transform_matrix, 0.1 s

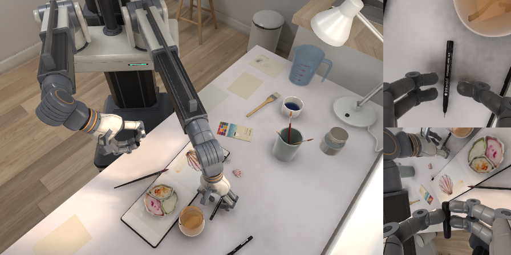R 654 179 971, -11 62 -78, 23 -75 -63, 4, tips 0 -11 128, 12 10 131, -12 10 131. L 761 409 753, 19 15 -97, -50 -83 -23, 23, tips 0 21 129, 12 -19 130, -12 -19 130. Camera 1098 310 1623, -60 3 -80, 5 100 -1
right matrix: 0.968 0.229 -0.107 0.654 0.245 -0.746 0.619 0.179 0.062 -0.625 -0.778 0.971; gripper: 0.004; thumb: 0.000 -0.011 0.128; index: 0.012 0.010 0.131; middle: -0.012 0.010 0.131
left matrix: 0.843 -0.503 0.189 0.761 -0.531 -0.834 0.149 0.409 0.083 -0.226 -0.971 0.753; gripper: 0.023; thumb: 0.000 0.021 0.129; index: 0.012 -0.019 0.130; middle: -0.012 -0.019 0.130

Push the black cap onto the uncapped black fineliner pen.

right gripper: 0.000; thumb: 0.000 0.002 0.121; index: 0.012 -0.006 0.120; middle: -0.012 -0.006 0.120
left matrix: 0.843 -0.503 0.190 0.761 -0.531 -0.834 0.149 0.410 0.084 -0.227 -0.970 0.745; gripper: 0.020; thumb: 0.000 0.019 0.128; index: 0.012 -0.017 0.129; middle: -0.012 -0.017 0.129
